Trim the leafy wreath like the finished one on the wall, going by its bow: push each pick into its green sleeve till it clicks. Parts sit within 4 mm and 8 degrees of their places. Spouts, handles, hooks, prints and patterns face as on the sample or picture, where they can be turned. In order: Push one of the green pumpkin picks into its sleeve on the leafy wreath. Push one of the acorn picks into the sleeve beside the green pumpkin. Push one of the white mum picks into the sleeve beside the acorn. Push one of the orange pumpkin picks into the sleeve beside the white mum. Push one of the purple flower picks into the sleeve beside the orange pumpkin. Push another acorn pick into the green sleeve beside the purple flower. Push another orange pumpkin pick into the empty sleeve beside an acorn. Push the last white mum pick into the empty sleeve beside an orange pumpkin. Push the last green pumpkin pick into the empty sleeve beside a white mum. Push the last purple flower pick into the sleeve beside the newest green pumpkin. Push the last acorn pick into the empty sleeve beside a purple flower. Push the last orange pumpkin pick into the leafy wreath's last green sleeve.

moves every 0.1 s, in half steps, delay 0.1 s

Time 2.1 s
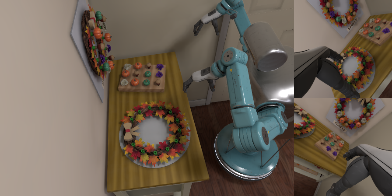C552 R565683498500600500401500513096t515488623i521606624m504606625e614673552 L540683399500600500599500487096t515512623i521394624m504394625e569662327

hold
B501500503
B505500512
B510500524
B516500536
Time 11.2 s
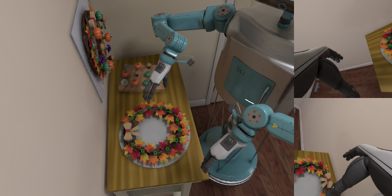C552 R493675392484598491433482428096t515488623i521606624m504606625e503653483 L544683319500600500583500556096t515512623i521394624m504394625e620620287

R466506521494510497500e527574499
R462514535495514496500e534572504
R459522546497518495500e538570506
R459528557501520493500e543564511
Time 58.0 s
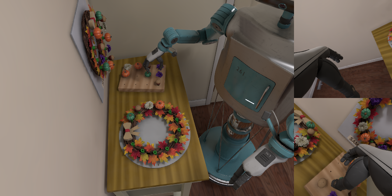C552 R490717471500600499400500492057t515511624i522583625m504583625e574694506 L562673303500600500583500556096t515512623i521394624m504394625e649622284

R522582572503530501500
R519572556500522500500
R514554538500514500500
R507530521
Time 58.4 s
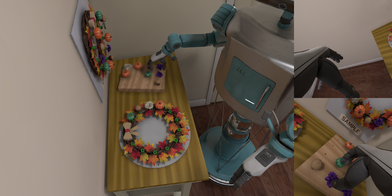C552 R494733486500600500401500514057t515511624i522583625m504583625e588696501 L562673303500600500583500556096t515512623i521394624m504394625e649622284

hold
hold
hold
R498518497
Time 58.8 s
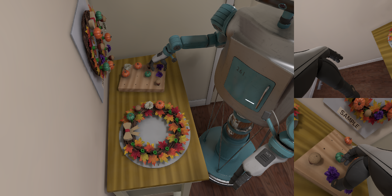C552 R495737489500600500401500516057t515511624i522583625m504583625e590696500 L562673303500600500583500556096t515512623i521394624m504394625e649622284

R498536497
R501544497
R501542497t500503500i499497500m500497500
R499534498t500506500i499495500m500495500
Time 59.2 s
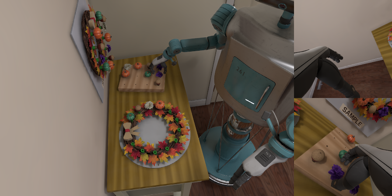C552 R495744489500600500401500516057t515511624i522583625m504583625e590697498 L562673303500600500583500556096t515512623i521394624m504394625e649622284

R500522500i500495500
R500512500t500505500i500495500m500495500
Rt500504500i500495500m500495500
Rt500504500m500495500
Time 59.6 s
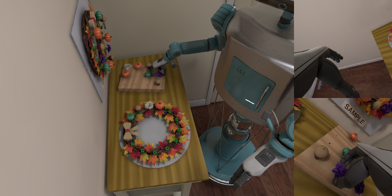C552 R495748489500600500401500516045t515517624i521577625m504577625e591698497 L562673303500600500583500556096t515512623i521394624m504394625e649622284

Rt500501500i500499500m499500500
Rt501504499i500497499m500500499
Rt501508499i500495499m500499499
Rt501509498i500494499m500498499
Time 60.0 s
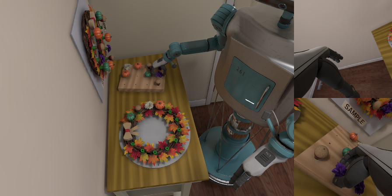C552 R495748488500600500401500516042t515518624i521575625m504575625e591698497 L562673303500600500583500556096t515512623i521394624m504394625e649622284

R500488500t501510499i500493500m500496500
R500470500i500493499
R499442498500498500500t500509499i500492499m500496500
R500416496500492500500t500510499
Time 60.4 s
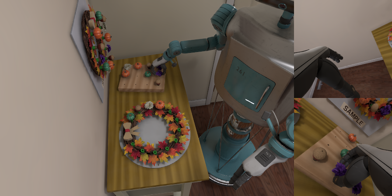C552 R495744488500600500401500516039t515520624i521574625m504574625e590698497 L562673303500600500583500556096t515512623i521394624m504394625e649622284

R496402480500482500500t500509498
R490404457500474500500t501507499i499495499
R486426430500470500500t501505500i499496500m500498500
R481458408500466500500t501503500i500497500m500499500
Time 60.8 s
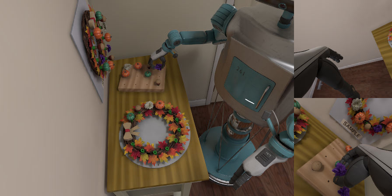C552 R493725482500600500400500502037t515521624i521573625m504573625e586694505 L562673303500600500583500556096t515512623i521394624m504394625e649622284

R479484395499464498500t501502500i500498500
R480496394499462498500i500499500
R484498397500462500500t500501500m500501500
R491500397498462501500
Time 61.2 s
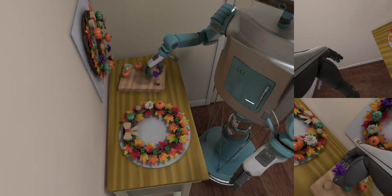C552 R489721461500600501403500476038t515520625i521573626m504572625e572694506 L562673303500600500583500556096t515512623i521394624m504394625e649622284

R503500398498460501500i500499500
R516500397498460501500t500501500
R531500398500462500500
R545500400499464498500
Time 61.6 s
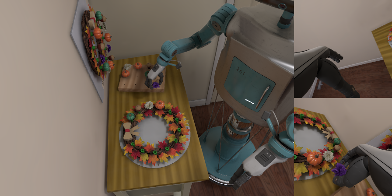C552 R491721440500600501413500450039t515520625i521573626m504573625e560696503 L562673303500600500583500556096t515512623i521394624m504394625e649622284

R557498404497466499500
R566500409497470499500t500500499i500500499
R560504423498476501500
R546508443500484500500
